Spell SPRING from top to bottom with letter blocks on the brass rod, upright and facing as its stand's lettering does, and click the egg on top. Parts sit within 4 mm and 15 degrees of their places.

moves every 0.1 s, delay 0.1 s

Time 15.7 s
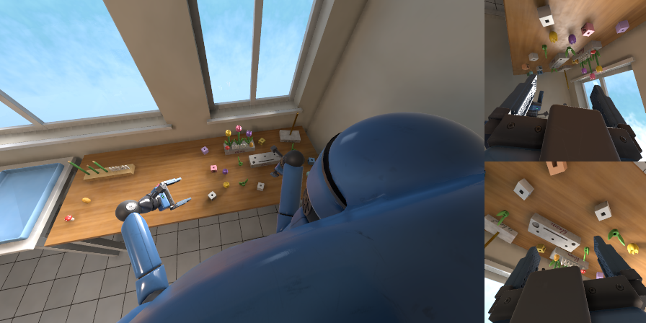C556 R549685367495591540437528428094e538652267 L432674331556556560451464579094e439651227 E468556

hold
E510500
E535500
E567500
E592500
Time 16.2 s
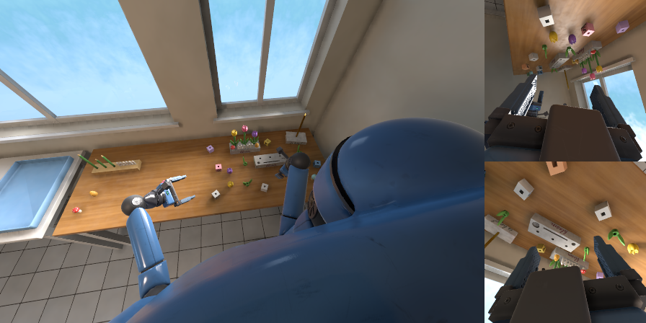C556 R559685362498591541431528433094e540652264 L440674336561556556458464583094e439651232 E473556

E600500
E588501
E558501
hold
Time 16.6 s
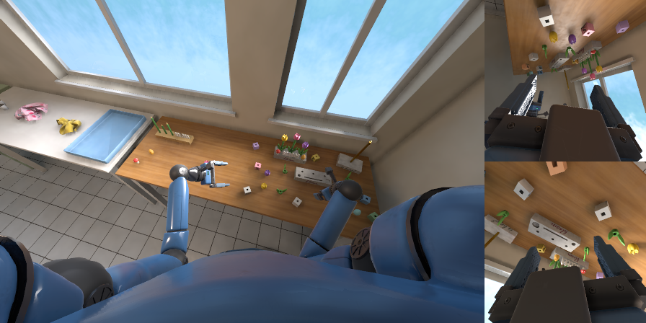C556 R605685328514591538410528466094e549652245 L486674351578556527494464593094e444651256 E496556

hold
hold
hold
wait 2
R512503492500494496500
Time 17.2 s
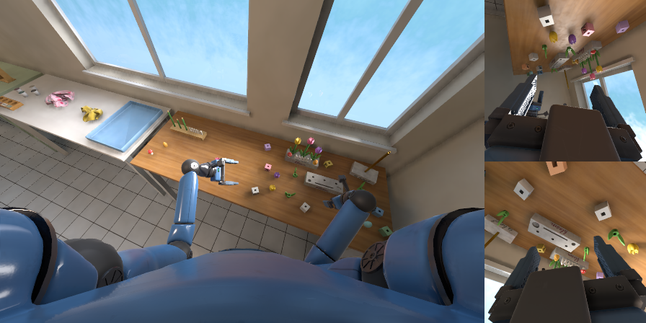C556 R611685321517591537408528471094e550652242 L493674352580556522500464593094e445651260 E500556

R524507485500488491500
R532510479500484488500
R537511476500480485500
R538510476499478482500
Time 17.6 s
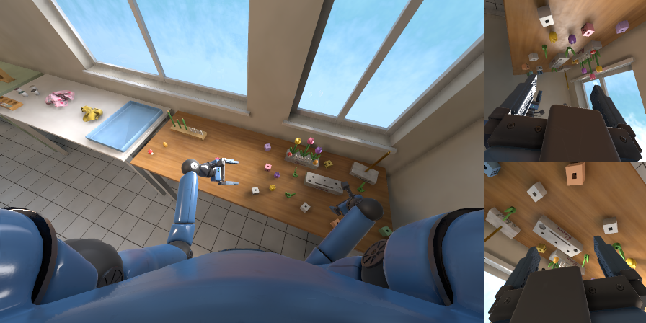C556 R620687315521589540418538457094e548652241 L493674352580556522500464593094e445651260 E500556

R537510477498478480500
R536510477496479479500
R535510478495479478500
R535510478494479478500
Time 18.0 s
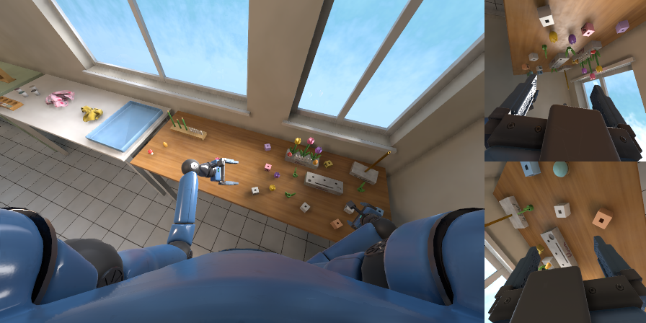C556 R637692304532583546451556433094e547652242 L493674352580556522500464593094e445651260 E500556

R535510478492480477500
R534510477491481477500
R533510477490482477500
R532510477489483477500
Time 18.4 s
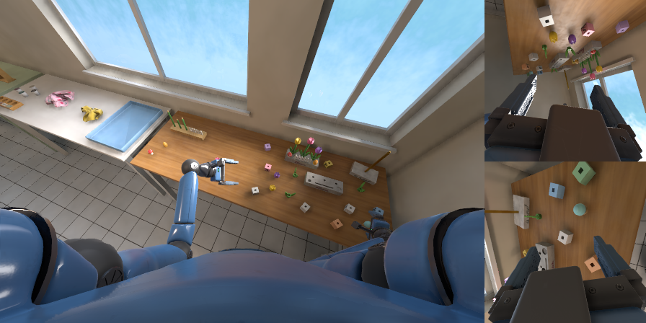C556 R650696296542576549489558420094e549652244 L493674352580556522500464593094e445651260 E500556

R532511477488484477500
R532511476487485478500
R531512475486486478500
R530513474486487479500
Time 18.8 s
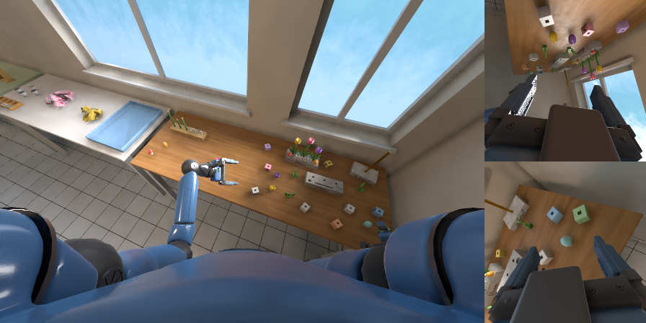C556 R667702284556566550533537413094e555652246 L493674352580556522500464593094e445651260 E500556

R528514474486489481500
R523514476488491485500
R516513480490494488500
R508507489494497493500
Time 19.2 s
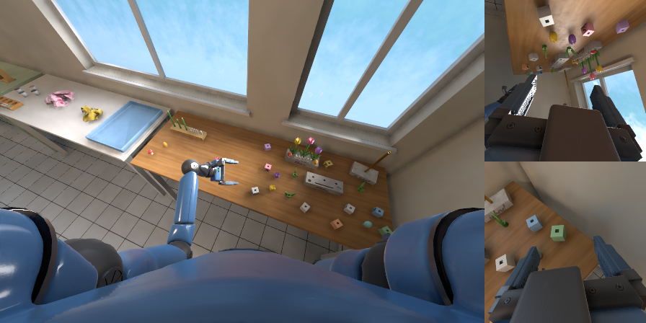C556 R679708272565559548554508416094e564651245 L493674352580556522500464593094e445651260 E500556

R502502497
hold
hold
hold
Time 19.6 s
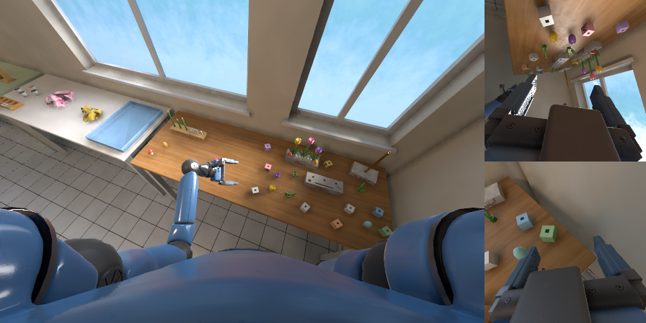C556 R681710269568557546557500418094e566651245 L493674352580556522500464593094e445651260 E500556

hold
R502503510498503503460
R503506520497506505500
R504506523496507506500
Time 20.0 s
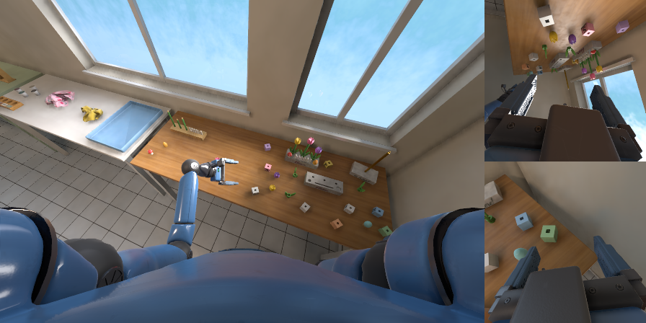C556 R682711273567560543554500416094e566651246 L493674352580556522500464593094e445651260 E500556

R504507523496508508500
R504508523496509508500
R503509523496509508500
R503508522497508507500
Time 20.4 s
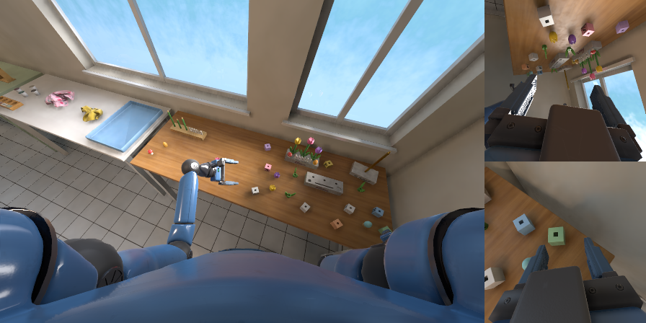C556 R684715283565570531543500410056e570650248 L493674352580556522500464593094e445651260 E500556

R503507519497507506500
R501504511498504504500
hold
hold
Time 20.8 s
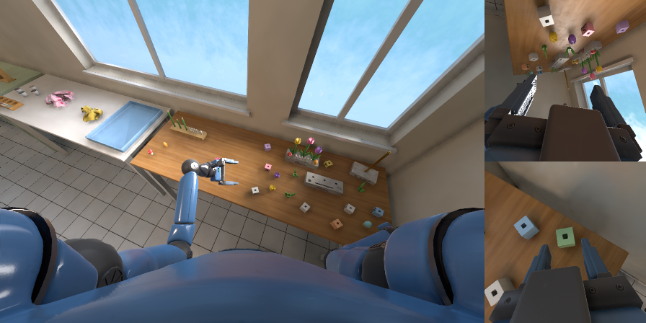C556 R685717290562575523535499406054e576649253 L493674352580556522500464593094e445651259 E500556

hold
hold
R506510502
R511520505
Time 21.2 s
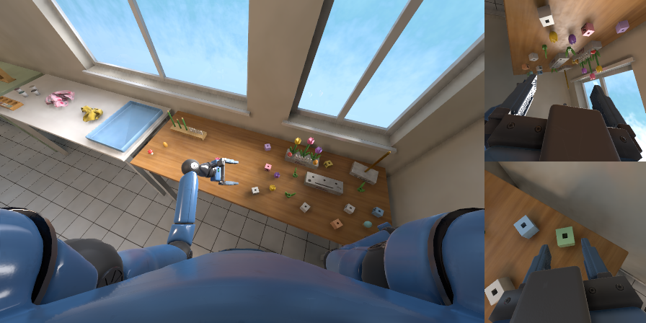C556 R685718290561575523535500406054e576649253 L493674352580556522500464593094e445651260 E500556

R514525506
R515526506
R514522505
R510517503
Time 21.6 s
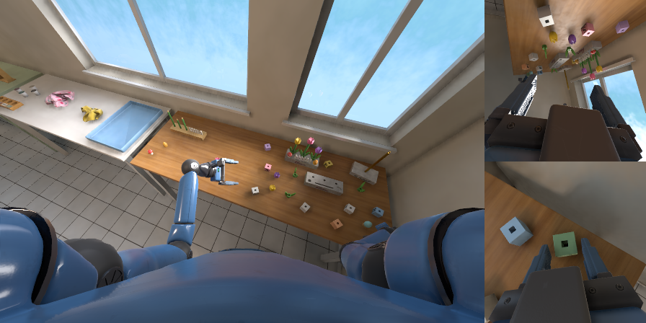C556 R691729292562575523535500407054e588644257 L493674352580556522500464593094e445651259 E500556

R504509501
hold
hold
hold
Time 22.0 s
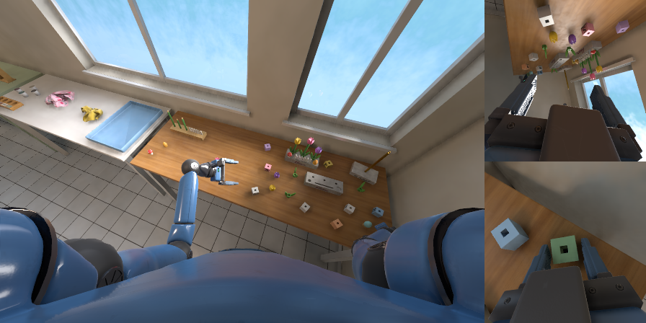C556 R693732293561575523535500406054e596639260 L493674352580556522500464593094e445651260 E500556

R500500500500500500470
hold
hold
hold
hold
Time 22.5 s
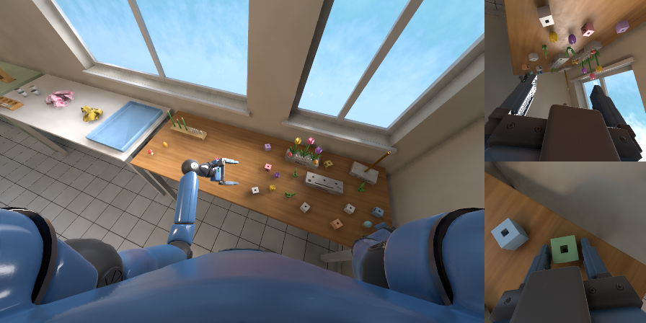C556 R693732293561575523535500406046e596639260 L493674352580556522500464593094e445651260 E500556

hold
R499498500
R498486501
R495473502
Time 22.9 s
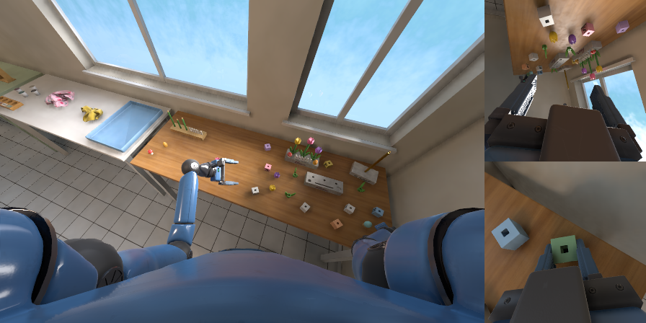C556 R693732293562575523535500406037e596640259 L493674352580556522500464593094e445651260 E500556

R485467507500504500500
R475466512500509500500
R465471516500513500500
R458478520500515500500
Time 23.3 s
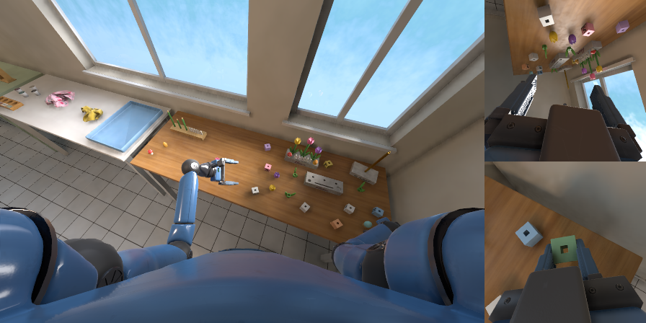C556 R687719296562576519529500404037e580647257 L493674352580556522500464593094e445651260 E500556

R454486523500517499500
R452493524501519500500
R450501525501520500500
R448506526500520500500
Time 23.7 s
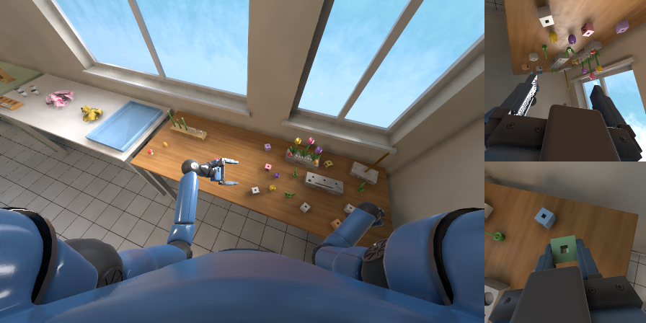C556 R667711306565576503504500400037e567650256 L493674352580556522500464593094e445651260 E500556

R448509526500520500500
R448511526500520501500
R448514526500519501500
R449517527500518501500
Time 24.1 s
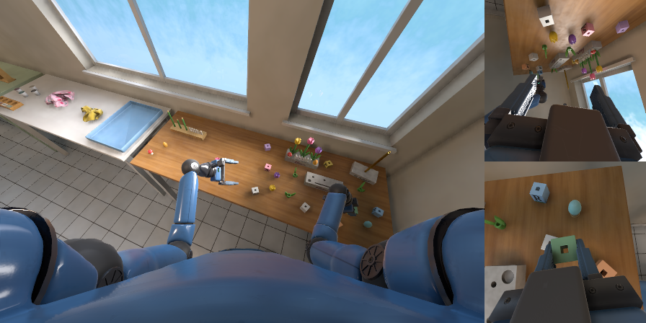C556 R644715317563575482473500404037e564649263 L493674352580556522500464593094e445651260 E500556

R454523524500515501500
R460528521500512501500
R473529514500507501500
R487527507
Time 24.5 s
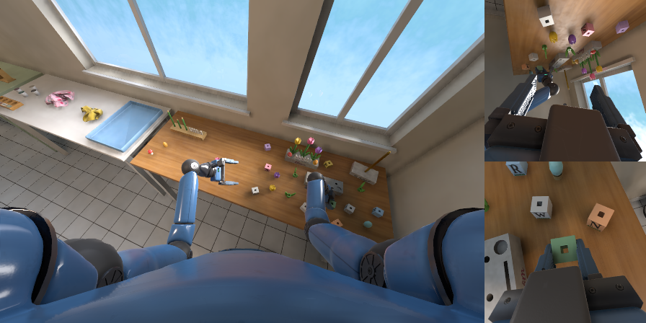C556 R626723326558575469453500412037e565644279 L493674352580556522500464593094e445651260 E500556

R496519502
hold
L500499499
hold
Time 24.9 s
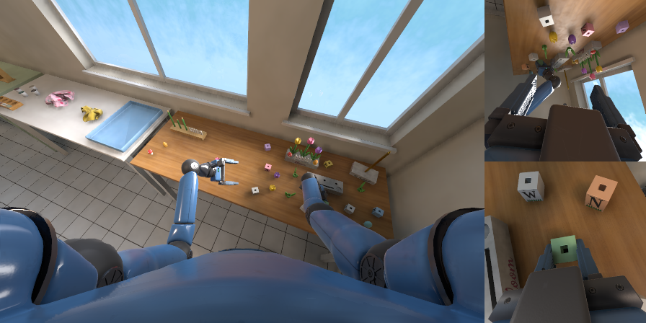C556 R620732329557575467450500414037e567640288 L493674352580556522500464593094e445651259 E500556

R500500500500500500535
hold
hold
hold
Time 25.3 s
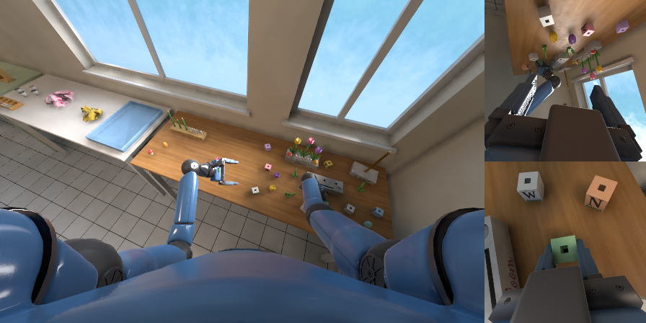C556 R621732329557576467450500414041e567640288 L493674352580556522500464593094e445651260 E500556

hold
hold
R499499500
R491493504
